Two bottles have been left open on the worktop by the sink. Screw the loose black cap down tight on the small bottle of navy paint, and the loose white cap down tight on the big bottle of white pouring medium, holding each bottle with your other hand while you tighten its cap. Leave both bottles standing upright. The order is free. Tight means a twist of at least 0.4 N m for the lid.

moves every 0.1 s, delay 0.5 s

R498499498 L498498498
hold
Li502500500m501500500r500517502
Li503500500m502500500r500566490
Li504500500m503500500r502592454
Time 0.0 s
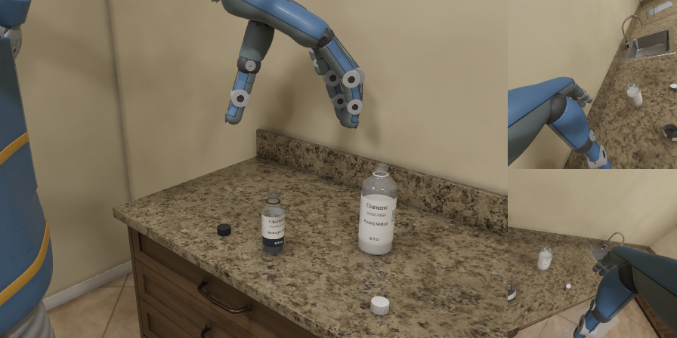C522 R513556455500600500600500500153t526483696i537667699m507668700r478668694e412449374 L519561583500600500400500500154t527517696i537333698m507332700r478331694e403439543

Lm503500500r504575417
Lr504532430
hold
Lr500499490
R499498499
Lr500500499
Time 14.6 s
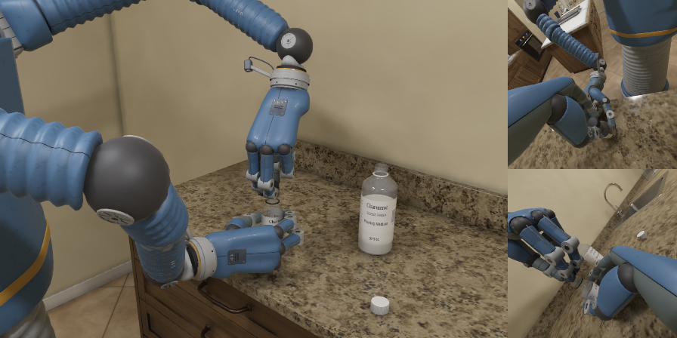C522 R508642523532514594595500468044t526539698i542609700m511609699r481569590e454562399 L507618524507598519536479591024t527451697i542402700m511400699r481431590e440500594

L501500503494500502500
L501501504491500503500e503532513
R499498499 L501501504489500504500e503541516
L500503504488500505500e503543515
Rt502531492m499483494 L500503503488500505500e502541512
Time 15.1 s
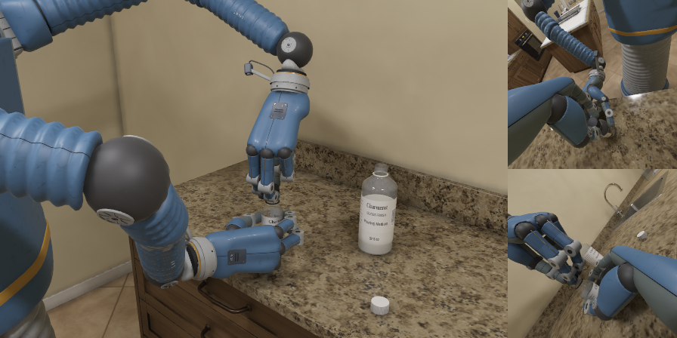C522 R508642523532514594595500468044t526539698i542609700m511609699r481569590e454562399 L507620525507598519536479591024t527451697i542402700m511400699r481431590e440501594

hold
hold
L498499498499500500500
hold
hold
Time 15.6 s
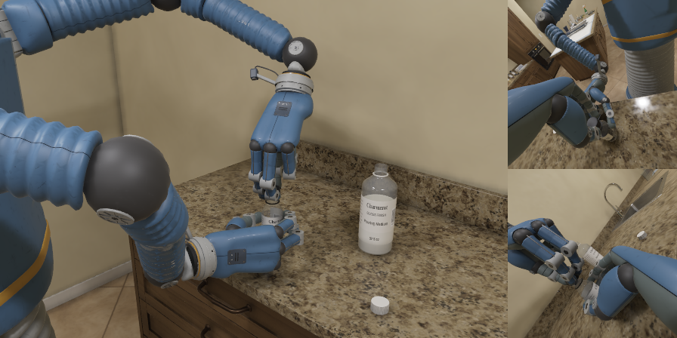C522 R508642523532514594595500468044t526539698i542609700m511609699r481569590e454562398 L508621526502600505537494593024t527451697i542402700m511400699r481431590e440511601

hold
Lt502470491m499514495
L499498499
L499498500
hold
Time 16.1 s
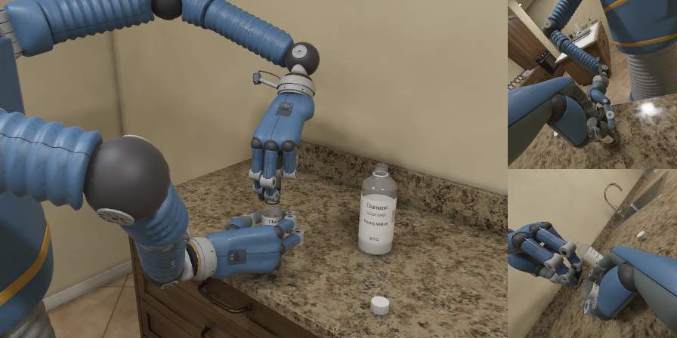C522 R508642523532514594595500468044t526539698i542609700m510609699r481569590e454562398 L508621525500600500537500593024t527451697i542402700m511400699r481431590e439517604

hold
hold
L498501499
L498503499
L498504499
L499503499500501500500
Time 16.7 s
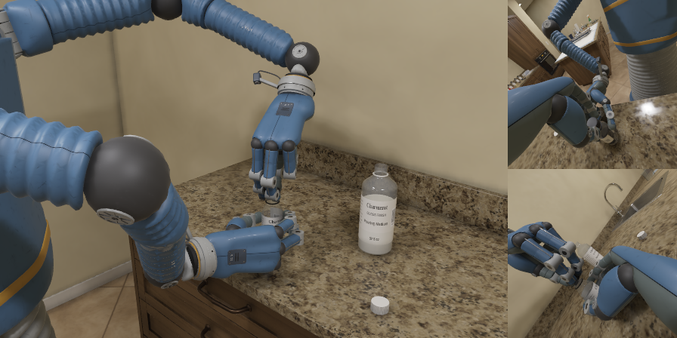C522 R508642523532514594595500468044t526539698i542609700m510609699r481569590e454562398 L508621526500600500537500593024t526451698i542402700m511400699r481431590e439517604

L499501499500506500500
L499501499500514500500
L499501499501526500500
L499501498501537500500
L499502498501549500500
L499502497502558500500
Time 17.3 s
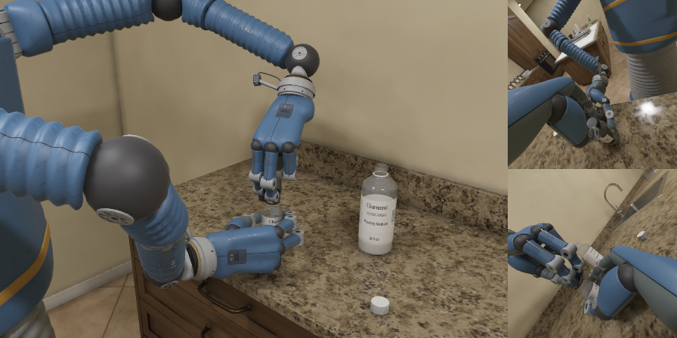C522 R508642523532514594595500468044t526539698i542609700m510609699r481569590e454562398 L508622526500600500538500593024t526451698i542402700m511400699r481431590e439518604

L499502497502564500500
L498502497503566500500
L498502497503567500500
L498501497503567499500
L498501496503567499500e507486452
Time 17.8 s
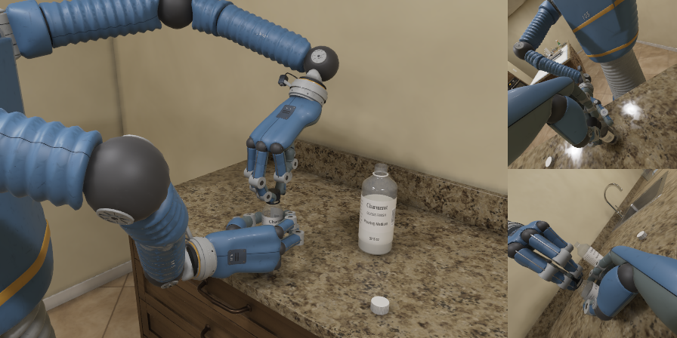C522 R508642523532514594595500467044t526539698i542609700m510609699r481569590e454562398 L508623526501600498575501566024t526451698i542402700m511400699r481431590e446522592

L498501497503566499500e503476462
L497501497503566500500
L498501498502566500500
L498501498502566500500
L497501498501566500500
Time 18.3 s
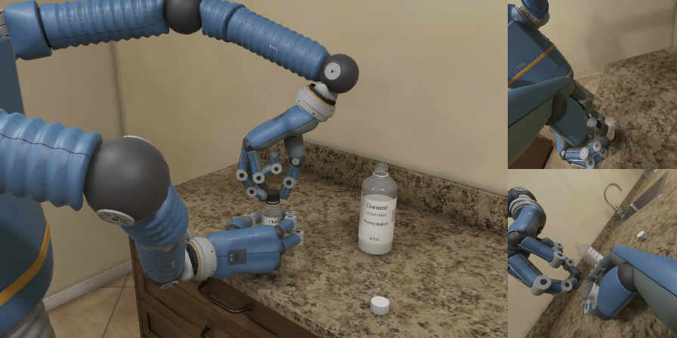C522 R508642523532514594595500468044t526539698i542609700m510609699r481569590e454562399 L508623525500600498597499477024t526451698i542402699m511401699r481431590e455522567

L497501498501566500500
L497501498501566500500
L497501499501566500500
L496501499500566500500
L496501499500566500500
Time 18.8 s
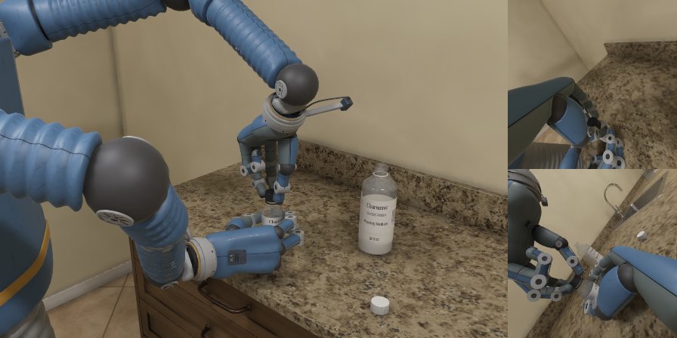C522 R508642523532514594595500468044t526539698i542609700m510609699r481569590e454562399 L508623525500600499537499407024t526451698i542402699m511401699r481431590e453509562

L496501499500566500500
L496501500500566500500e468497567
L496501500499565500500e465503569
L496501500499563500500e465506564
L496501500499560500500e468504551
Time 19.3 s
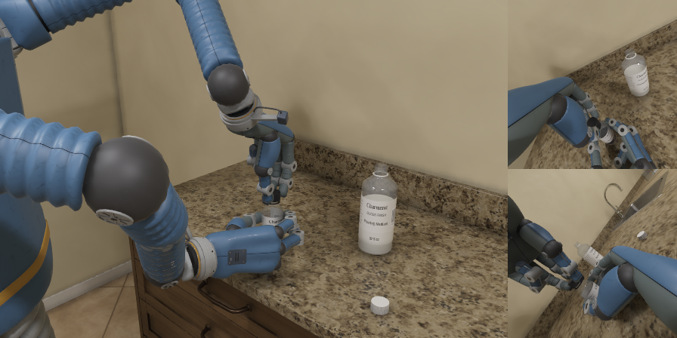C522 R508642523532514594595500468044t526539698i542609700m510609699r481569590e454562399 L508623525500600500445500417024t526451698i542402699m511401699r481431590e446495575

L496502500499555500500
L496502500498550500500
L497502500498541500500
R499499499 L497502499498532499500t497469489m500509496
L498501500499521499500t494469489i498518494
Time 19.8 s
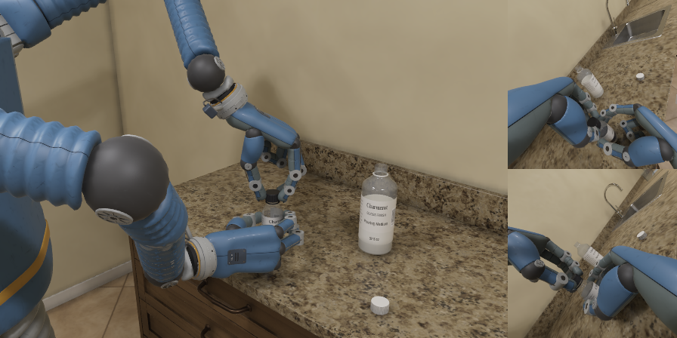C522 R508642523532514594595500467044t526539698i542609700m510609699r481569590e454562399 L508623525499600501400499496024t526451698i542402699m511401699r481431590e433491600

L498501500500512499500
R499499501500499500500 Lt491471490
hold
R498498500 Lt489471490i497519494
hold
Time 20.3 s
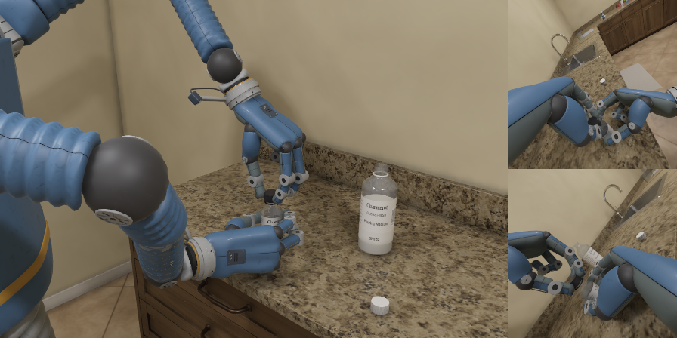C522 R508642523533514593594500467044t526538698i541608699m510608698r481569590e454562398 L508623525500600500417500556022t535450698i542400700m510404698r481431590e425483603

L497501497500502500500
L497501497500508500500t488472490
L498501498500514500500e517474438
L498501498500518500500
L498500499501520500500t486472490m501508497e519481432
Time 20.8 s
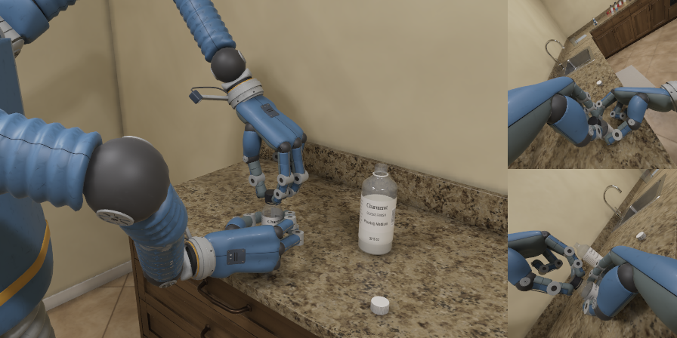C522 R508642523534514593594500466044t527538698i541608699m510608698r481569590e454562399 L508623526500600500420500560021t534449698i543400700m510404698r481431590e426479599

L497501499501516500500
hold
Lt485472490
hold
Lt484472490
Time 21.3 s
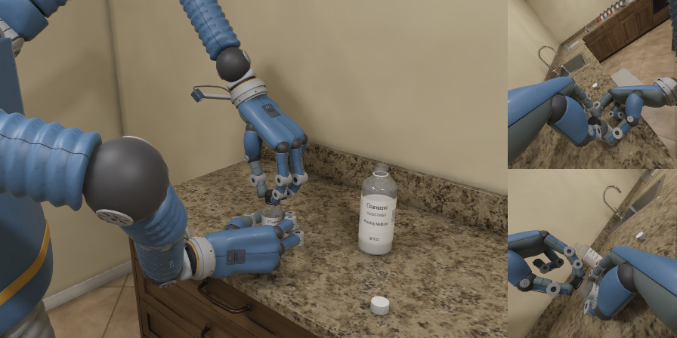C522 R508642523534514593594500466044t527538698i541608699m510607698r481569590e454562399 L508623525500600499429501570021t534449697i543400700m510404698r481431590e428473589

hold
L498500498500501501500t493485495i498510497m500505498
Rt501533491i499487497m500486497 L498500499500498501500t500499500i500501500m500501500
L498499499500496500500t500501500i500499500m500499500
L497499499500495500500t499502500i500497500m500497500
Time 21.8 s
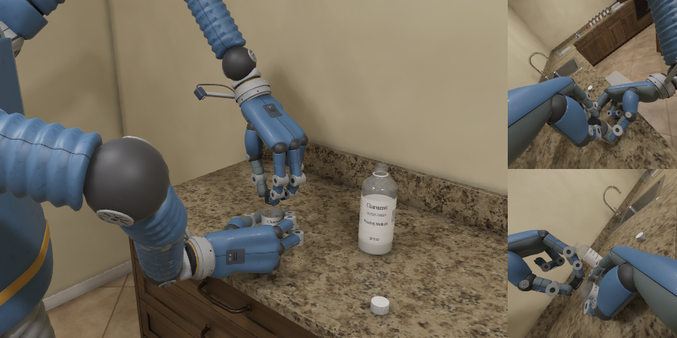C522 R508642523534514593594500465044t527537698i541608699m510607698r481569590e454562399 L508623526501600500436500576021t534449697i543400700m510403698r481431590e430469579

L497498499500495500500t498503500i500496500m500495500
L498497499500496500500t497506500i500492500m500491501r500501503
L499494498t495515500i499486500m501482501r500502508
L499489498t495516500i499485500m501481501r500502508
L498482498t495511500m501488500r500501509
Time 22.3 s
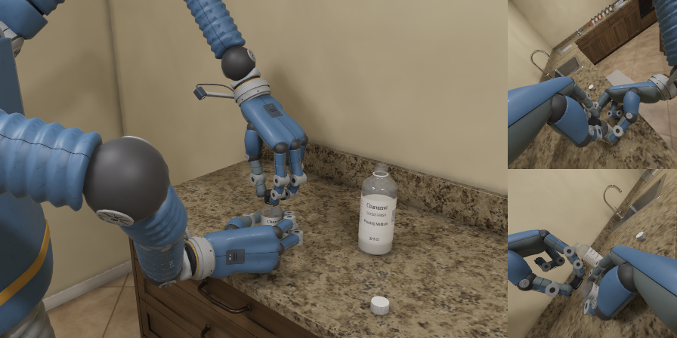C522 R508642523533514593594500467044t527538698i542608700m511608699r481569590e454562399 L508623526500600500433500574025t535452698i543399700m510403698r481431590e430469579

L498476499t497505500r500502508e497481470
L498473499r500502506e495479466
L498473499t499501500r500501503e496480466
Rm499484494 L499479499501496500500e496485474
L499487499501489500500r500500501e497495494
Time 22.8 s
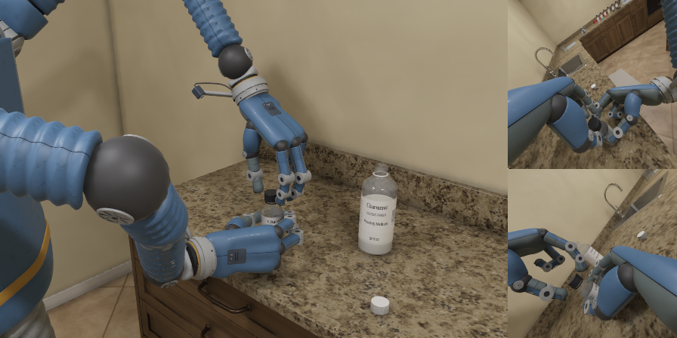C522 R508642523532514594595500468044t527538698i542608700m511608699r481569590e454562399 L508622526500600500429500571061t529468698i542382700m511381699r481433598e428469582

L499495499500483500500
L497499499500480500500
L497499500500481500500
hold
hold
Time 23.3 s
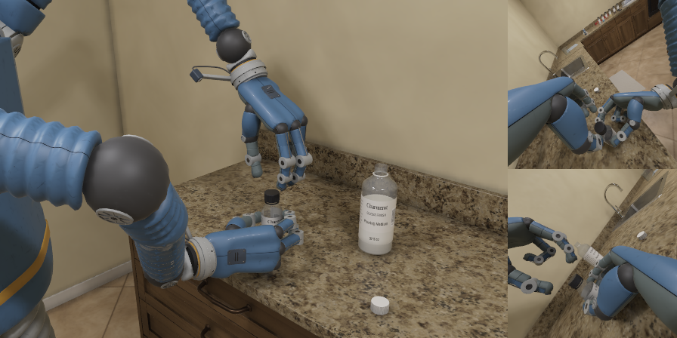C522 R508642523532514594595500468044t527538698i542608700m511608699r481569590e454562399 L508612526500600500428500569066t527471698i542379700m511379699r482435606e424460575

L498499497499499500500
hold
hold
hold
L497499500
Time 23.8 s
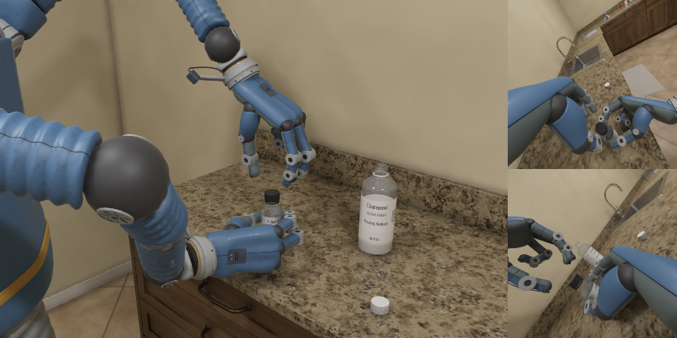C522 R508642524532514594595500467044t527538698i542608700m510608699r481569590e454562399 L508611526500600501413500550066t527471698i542379700m511379699r482435606e420467593

hold
L496500500
hold
hold
hold
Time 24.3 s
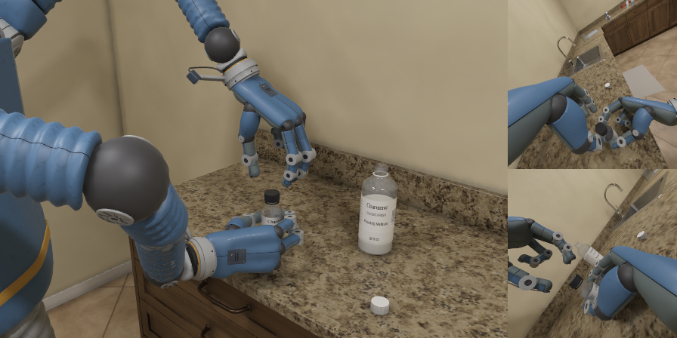C522 R508642523532514594595500468044t527538698i542608700m510608699r481569590e454562399 L508611526500600500413500550066t527471698i542379700m511379699r482435606e420468594

Rt501527493i498488497m500487496 Lt500502500i500498499m500498500
Rt500511498i499495499m500494499 L498499498t500510500i500489499m500489500
Rt500499500i500501500m500501500 Lt500519500i500481500m500481500
Rt500498500i500502500m500502500 Lt500524500i500476500m500477500
Rt500498500i500503500m500503500 Lt500518500m500483500
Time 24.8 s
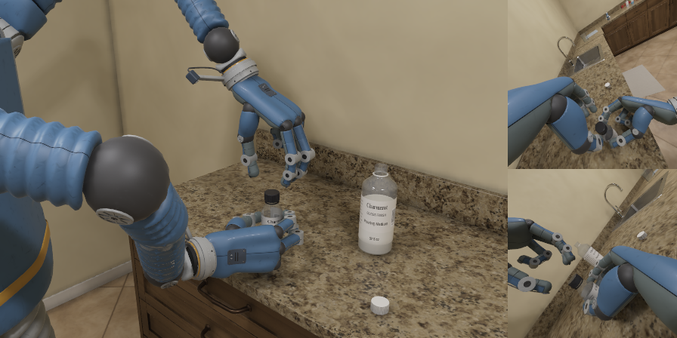C522 R508642523532514594595500468044t527538698i542608700m510608699r481569590e454562399 L507612526500600500413500550066t527471698i542379700m511379699r482435606e420468596

Rt500498500i500503500m500503500
Rt500492500i500510500m500510500r500498506
Rt500486500i500516500m500516500r500496510
Rt500489500r500496511
Rr500499509
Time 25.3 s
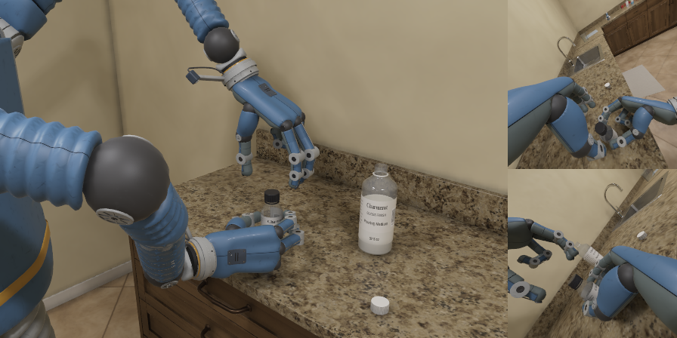C522 R508642523532514594595500468050t527535698i542611700m511611699r481569590e454562399 L507611526500600500413500550112t527494698i542356700m511356699r482435606e420468595

Rt500499500r500500506
Rr500500504
hold
R497498494 L500499502499499500500
R495497488 L504500506497498500500
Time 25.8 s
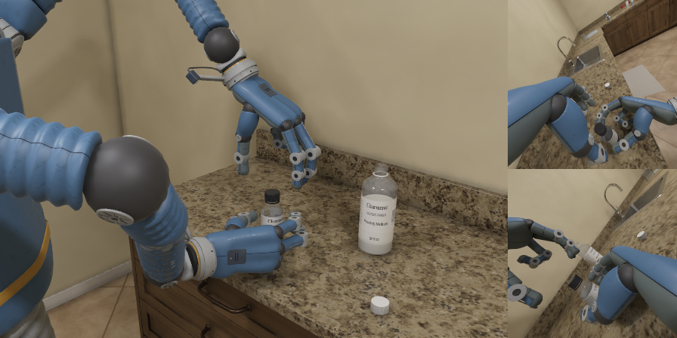C522 R508642523532514594595500468079t527522698i542627700m511627700r482565601e454562399 L507611526500600500413500550122t526500698i542352699m511351699r482435606e420468595

R492495477 L511501514494496501500
R489494468 L518503521491494501500
R490493461498499499500 L525503527488492501500
R493493459496497499500 L528502530486491501500
R504492463492495498500 L530502533485491501500e520506478
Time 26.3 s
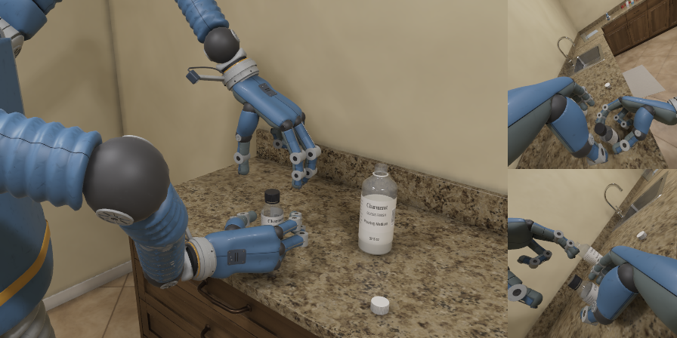C522 R507642523532514594595500467080t527521698i542628700m511628700r482565606e454562398 L508611526500600499413500549122t527500698i542352699m511351699r482435606e420468595

R514494467487492498500 L530502534486491501500e521512483
R523494472483490498500 L530503533486490501500
R528495474480489498500 L530504533486490502500
R530495476478489498500 L530504534486490502500
R531495476477489497500 L529504534486490501500
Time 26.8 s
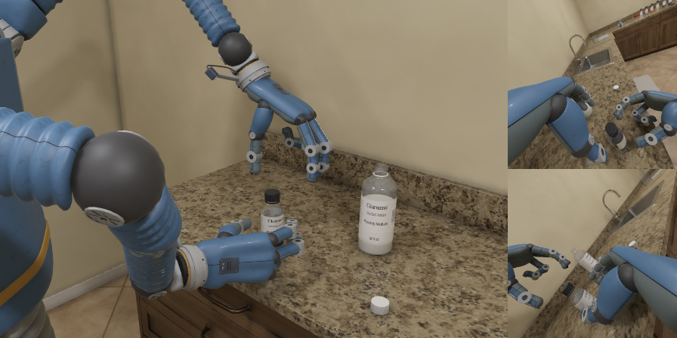C522 R504641509532517593595499468081t527521698i542628700m511628699r482565606e455557389 L517613535498599483409505541122t527500698i542352699m511351699r482435606e421469595

R531495476477490497500 L529504533486490501500
R531496477477490497500 L529504533486489501500e517539512
R530496478477490497500 L529503533486489501500e518541510
R531496478477490497500 L529503532486489500500e517543510
R531496478477490497500 L529504532486490500500e516547511
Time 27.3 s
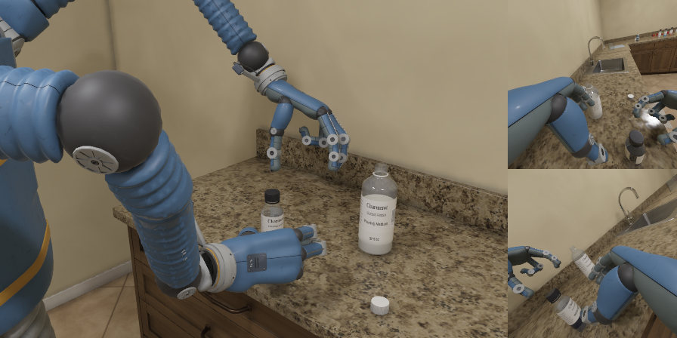C522 R514641498519539590598490484081t527521698i542628700m511628699r482565606e456538382 L530614549498593462404510527122t527500698i542352699m511351699r482435606e428475593

R530496479477490497500 L529505532486490501500e516549509
R530497479477490497500 L528505529486490501500e515550509
R530497480477490496500 L527504525485489501500e514550507
R530497479477490496500 L523503513485489500500
R529498479477490496500 L520502498485489500500
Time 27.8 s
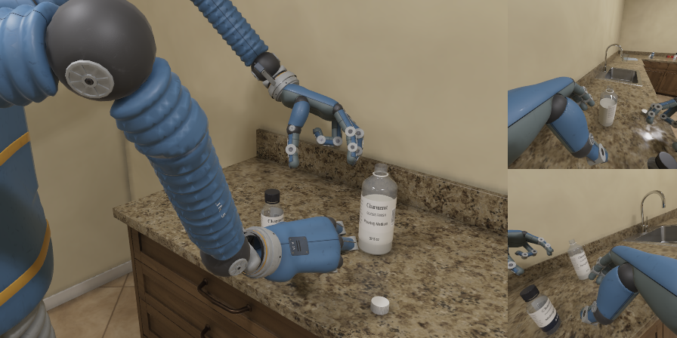C522 R526642489507566575599484505081t527521698i542628700m511628699r482565606e455519384 L543616561502582443401511512122t527500698i542352699m511351699r482435606e433489598

R529497480478490496500 L515502481486489501500
R529498480478490496500 L512501469486489501500
R529499480478491496500 L510501461486489501500
R530499478478491495500 L509501458485489501500
R528499480480491495500 L508501458485490501500e509523493
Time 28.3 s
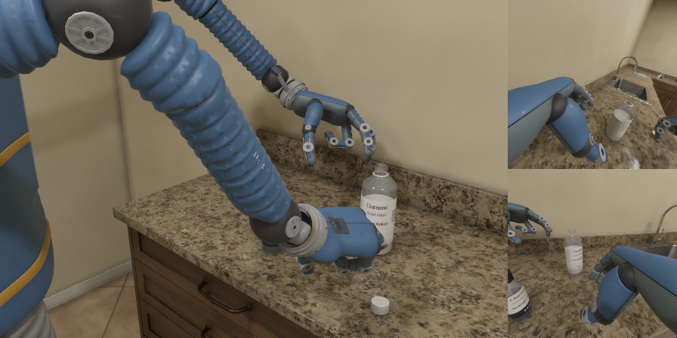C522 R539643479499586551596486526081t527521698i542628700m511628699r482565606e454509389 L555618571508568428400509497122t527500698i542352699m511351699r482435606e437505602

R526499481481491496500 L508501461486491501500e510523491
R520500485485492497500 L505501467489493501500
R514500489489494497500 L504500475492495501500
R506500494494497497500 L500499485495497501500
R502498497 L499498492
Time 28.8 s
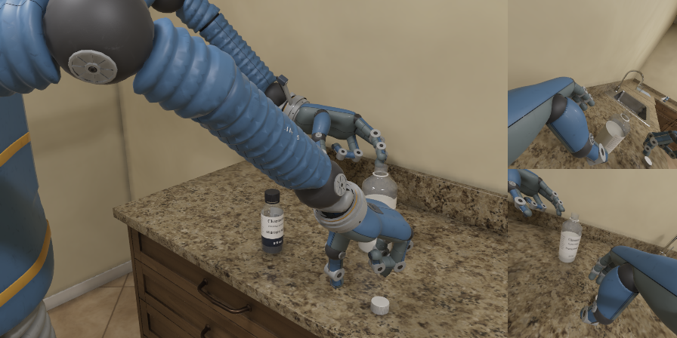C522 R552644470497598519590494544081t527521698i542628700m511628699r482565606e454514385 L562618558519552417402505481122t527500698i542352699m511351699r482435606e438513604

hold
R498497500500500499500
hold
R498498500
hold
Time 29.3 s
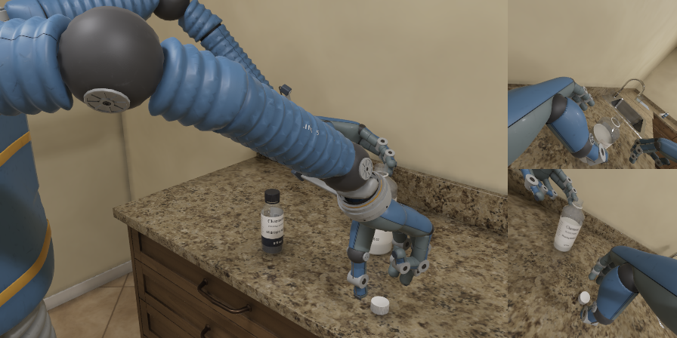C522 R560645464499600501585501553081t527521698i542628700m511628699r482565606e456522387 L565619547525541412404500472122t527500698i542352699m511351699r482435606e440517604

hold
hold
L499497498
L499496498
hold
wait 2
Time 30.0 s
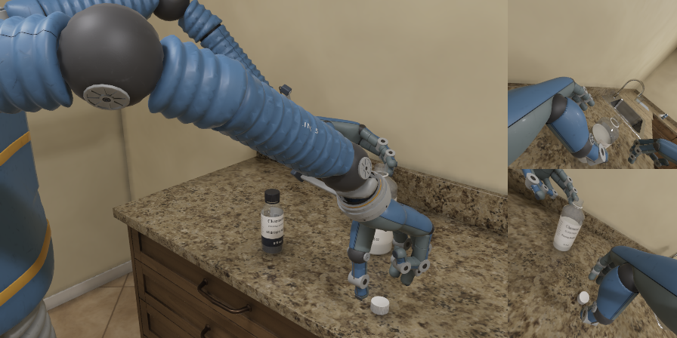C522 R560644463500600500585500553081t527521698i542628700m511628699r482565606e456522388 L565619546525541412404500472122t527500698i542352699m511351699r482435606e440518604

R497502500t500503500i500497500m500498500 L500500494t500498500i500504500m500503500
R497506500t500511500i500489500m500489500 L502503489t500490500i500512500m500511500
R497513501t500512500i500488500m500488500 L504508479t500489500i500506500m500512500
R497519501t500511500i500488500m500488500 L507513472t500491500i500506500m500505500
R497521501t500509500i500494500m500495500 L508514467t500497500i500503500m500503500
R496521500t500503500i500495500m500495500 L508514466
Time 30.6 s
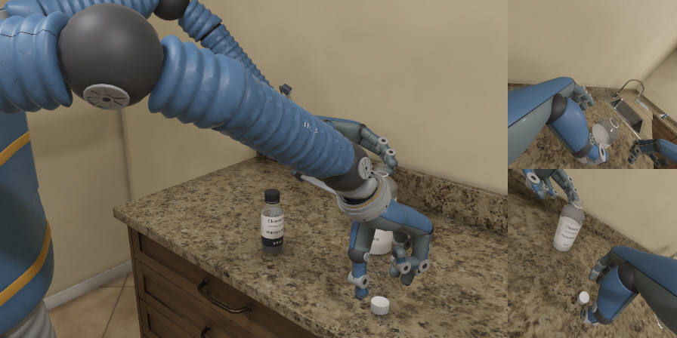C522 R560644463500600500585500553080t527521698i542628700m511628699r482565606e456521388 L565618546525541412404500472122t527499698i542352699m511351699r482435606e440517603

R497516500t500499500i500499500m501500500 L506512470t500491500i499506500m500507500r500500497
R497513499t500505498i500495499m500496499r500500499 L505509474t500498500i500502500m500501500r500501500
R497508500t500503500i500499500m500499500r500500501 L503507481t500501500i500499500r500500501
R497505500t500506499i500497500m500497500r500500499 L502504486
Rt500510498i499496499m500495499r500500495 L500501491
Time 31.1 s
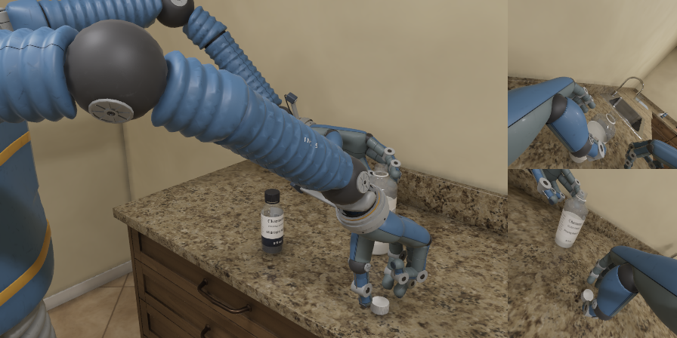C522 R559652464499600500585500553050t527537699i542612700m511613700r482565606e456526389 L568623537525541412404500473099t527488698i542363699m511362699r482435606e443522599

Rt499499500i500501500m500501500r500500501
Rm500502500
Rt499493502i500504501m500503501r500500503
Rt500495501
hold
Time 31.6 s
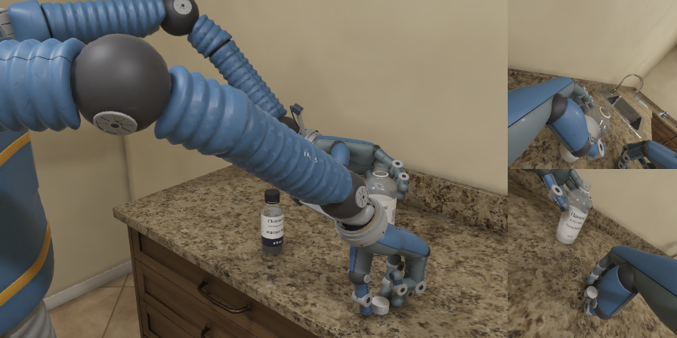C522 R559657464500600500585500553041t527542698i542608700m511609699r482565605e457530391 L571627528525541412404500473096t527486698i542364699m511364699r482435607e446526594

Rt500505500i500495500m500495500 Lt500496500i500506500m500505500
hold
Rt500506500i500494500m500495500 Lt500496500i500506500m500505500
Rt500506500i500494500m500495500 Lt500496500i500505500m500505500
Rt500506500i500494500m500495500 Lt500496500i500505500m500505500
Rt500506500i500494500m500495500 Lt500496500i500505500m500505500
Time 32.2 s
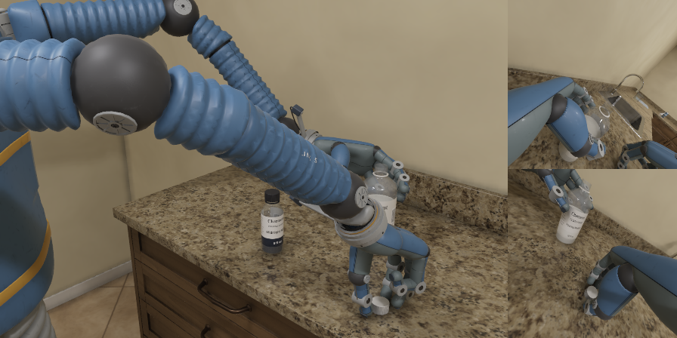C522 R559657464500600500585500553045t526540698i541610700m511610700r482565607e457530391 L571627528525541412404500472096t527486698i542364699m511364699r482435607e446527593

Rt500502500i500494500m500495500 Lt500496500i500505500m500505500
Rt501508498i500497499m500498499 Lt500496500i500500501m501500500
Rt502520494i499492497m500493497r500501496 Lt499500500i499500500m501500500
Rt503532490i498488495m499488494r500500495 Lt500490499i499506499m500506499r500500498
Rt503533489i498485495m499486494r500500495 Lt501478497i499513498m499512497r500500495
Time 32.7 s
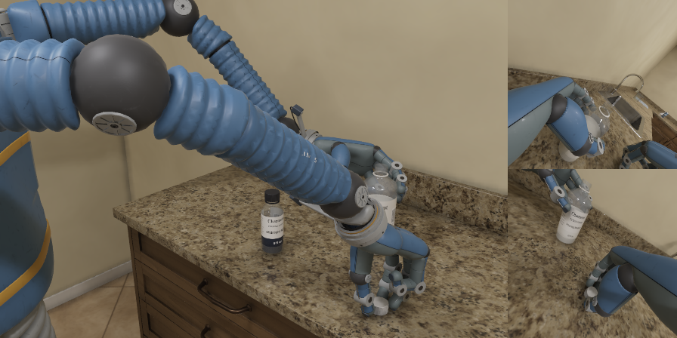C522 R559657464499600500585501553029t526546699i541600700m511602700r482565607e457530391 L571627528525541412404500472080t527480698i542374699m511373699r482435607e447527593

Ri497484495m499485494r500500495 Lt502468494i499516497m499516496
R497496500r500500495 L498497499i499515498r500500495
R497493500r500501496 L498495500t502468495i499517498m499518497r500500495
R496486499500499499500r500501496 L498492500r500499495
R495476498500497499500i498483494r500501496 L497488500m499517496r500499496
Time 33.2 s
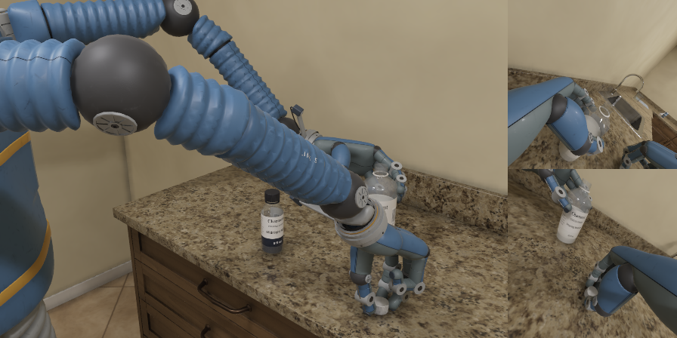C522 R559657464499600500585500553024t526549698i542598700m511600699r482565602e457530391 L571627528525541412404500472074t526476698i541376700m511375699r481435605e447527593

R490465494500493500500r500501496 L496483497t503468494r500499496
R483456488500488500500e495501462 L493479494r500499496
R477450483500483500500r500502497e492506449 L488477488
R473445479500479500500 L481476483500501500500t505468494r500498497e500486497
R471443478500477501500 L475477478500502500500e499485498
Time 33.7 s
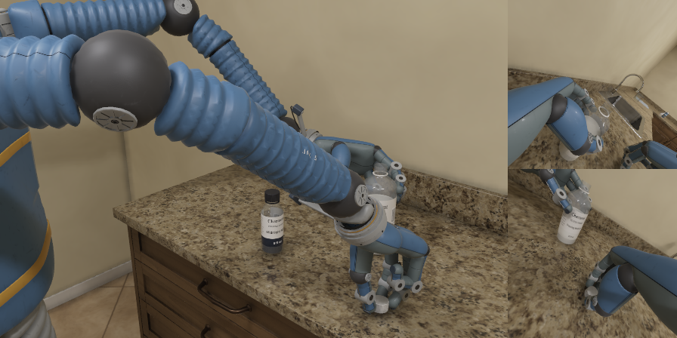C522 R559655464500600500585500553024t527550698i542599700m511600699r481566595e457528391 L571627528525541412404500472070t525474698i541379700m511377700r481435597e446526593

R470442477501476501500 L472478476500503500500e499484497
R469442477501475502500 L470479474
R469443476501475502500 L469480474499503500500
R470442476500475502500 L469479472499503500500
R470443476500475502500 L469479472499504500500
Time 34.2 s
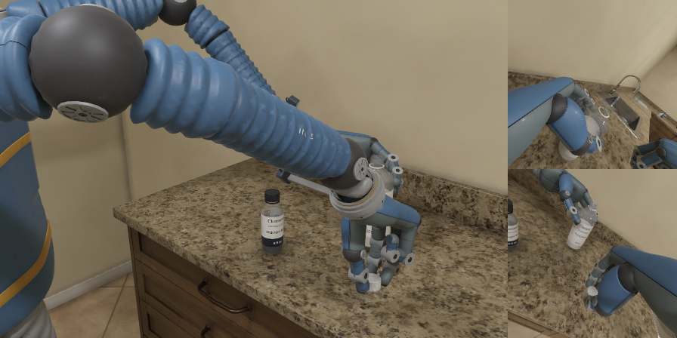C522 R552638459501600499572499569023t526550698i543598700m511600699r481568590e454521375 L567620524525541412404500472070t525474698i541379700m511377700r481432591e444520596

R468445480500475502500 L469478472
R465449486500475503500e497504494 L470478471500504500500
R460456497500476503500 L469479471
R455463508500476503500 L469479471499504500500
R450470519499475502500 L469481472t506468494r500499499
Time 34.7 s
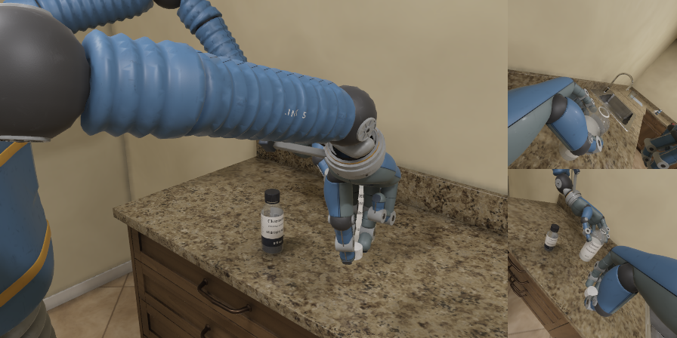C522 R540615449502600500544499590023t526550698i543598700m511600699r481568590e446520354 L555613514524541412403500474070t525474698i541379700m511377700r481432591e441510597

R447473527499475502500 L469482472499504500500
R447475530499476502500 L469487472
R449477530499477502500e511498522 L469493472499504500500
R456481526499480502500e511503521 L469502471
R466485520500484502500e510504519 L469508471499503500500
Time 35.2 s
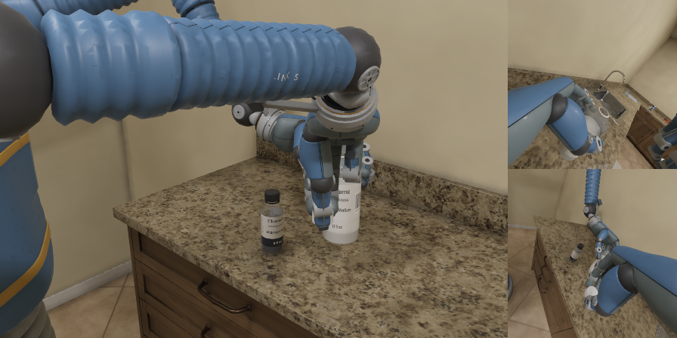C522 R524596447502600501510499599023t526550698i543598700m511600699r481568590e442517346 L543605503521541411403500477070t525474698i541379700m511377700r481432590e439500595

R477490512500482502500e512507523 L469512471500503500500
R487494506500474502500e518511536 L469512471500503500500
R495497502500461501500e526518555 L469512472500503500500
R498499501500448501500e531520576 L470512473499503500500
R499500501499438501500 L470513474499503500500
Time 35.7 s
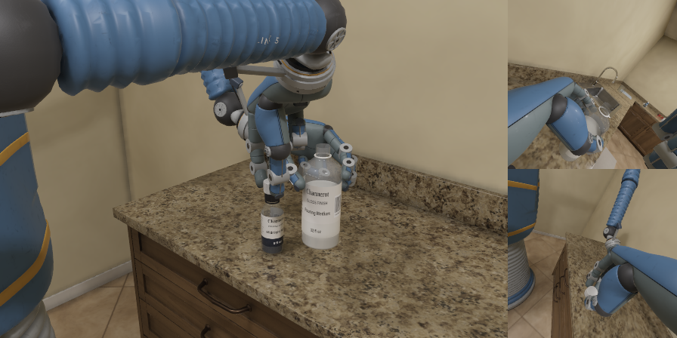C522 R504587458502600500478501597023t526550698i543598700m511600699r481568590e443514350 L531603492518541411402500480070t526474698i541379700m511378700r481431590e439493591

R498500502498433501500 L469513474499503500500
R497499503498434500500 L469512473500503500500
R495498502497442500500e509490593 L468513473500503500500e512517482
R494499501496456497500e501479566 L469512472e511518483
R493502499496475491500e496468530 L470512473500503501500
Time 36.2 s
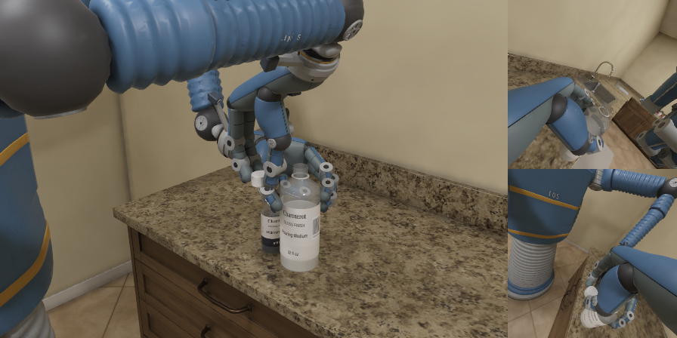C522 R501585460501600501434500575023t526550698i543598700m511600699r481568590e449517362 L519609480516541410402500482070t526474698i541379700m511378700r481431590e443495583

R492506498497489486500e492466500 L474510476
R490508496499497483500e492471481 L479507481
R490507497500500485500 L486503487500502500500
hold
R496500500501500496500 L497498498
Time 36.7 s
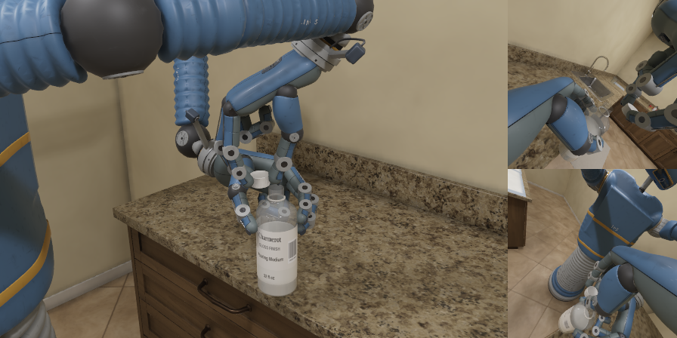C522 R500586461501600502400501502023t526550698i543598700m511600699r481568590e455515394 L506616470514541410401501485070t526474698i541379700m511378700r481431590e448500576

R499499500501500500500
hold
hold
hold
hold
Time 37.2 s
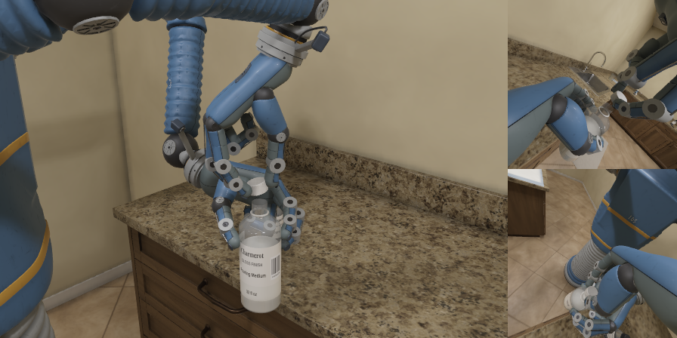C522 R498589461521598500402521496023t526550698i543598700m511600699r481568590e452501388 L499619463511541409401500487070t526474698i541379700m511378700r481431590e450503571

R497498500 L498497499500499500500
R497498500
hold
hold
hold
